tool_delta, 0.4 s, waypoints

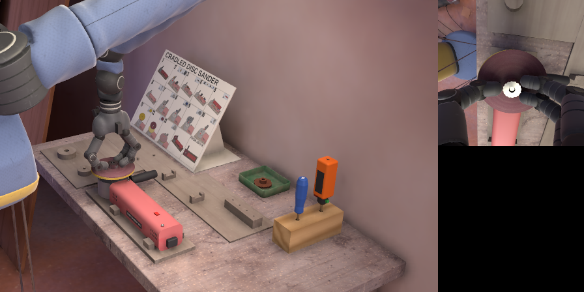R -263 927 1694, 1 100 0, 78 0 62, 28, tips 0 -26 158, 15 24 160, -15 25 160. Base. Camera 1026, 2 45 89, 100 -5 0

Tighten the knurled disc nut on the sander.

R500500500500500490491t500506498i500493499m500493499 B500500500
